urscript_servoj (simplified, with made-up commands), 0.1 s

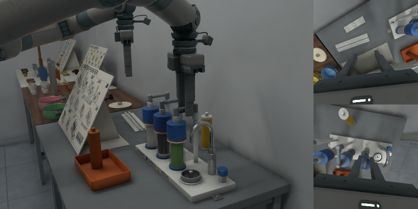R joints 113 4 -121 72 -58 72 39, 680 13 194, 0 0 -100, 30 -95 0, 30. L joints 99 65 -83 107 98 -103 -138, 542 416 247, -1 0 -100, -1 -100 0, 65. Torso joints 634. Base. Camera 476 -868 468, 13 95 -27, 99 -15 -4
right: servoj([1.9751, 0.0775, -2.1128, 1.2638, -1.0064, 1.2529, 0.6766])
right: rq_move(196)
left: servoj([1.7354, 1.1340, -1.4572, 1.8659, 1.7180, -1.8025, -2.4003])
left: rq_move(126)
set_torso([0.634])
set_base([0.000, 0.000, 0.0000])

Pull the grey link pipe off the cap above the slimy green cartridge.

right: servoj([1.9747, 0.0764, -2.1126, 1.2615, -1.0055, 1.2552, 0.6755])
right: rq_move(255)
set_base([0.000, 0.000, 0.0002])
